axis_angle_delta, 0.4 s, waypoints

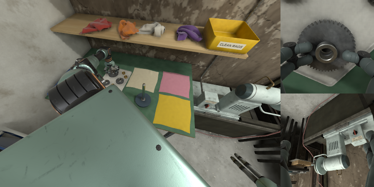R 418 -327 942, 57 1 -82, 0 100 1, 126, tips 0 -75 146, 12 74 147, -12 74 147. L 338 736 799, 0 0 -100, -87 50 0, 46, tips 0 33 130, 12 -31 131, -12 -31 131. Base. Head 49 57. Camera 98 53 1469, 36 40 -84, 75 -66 0

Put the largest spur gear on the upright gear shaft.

right position: 0.0 0.0 0.0; thumb: 0.0 0.0 0.0; index: 0.0 0.0 0.0; middle: 0.0 0.0 0.0
left position: 0.0 0.0 -0.5; rotation: 0.57 -0.68 -0.46 0.1; gripper: 4.6; thumb: 0.0 0.1 0.0; index: 0.0 0.0 0.0; middle: 0.0 0.0 0.0
base: 0.0 0.0 0.0
head: -0.1 0.0
